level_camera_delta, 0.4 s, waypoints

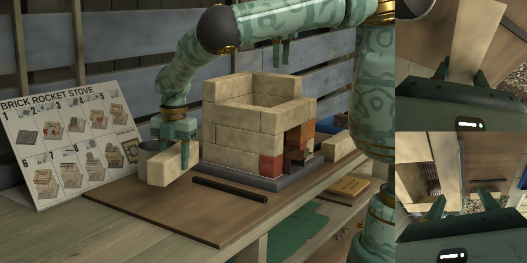R 262 204 1522, 0 100 0, 48 0 88, 76. L -61 417 1174, 0 100 0, 91 0 -41, 49. Base. Camera 528, 0 27 96, 100 0 0

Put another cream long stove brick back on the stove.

R575518523500456500500 L554434518500461500490
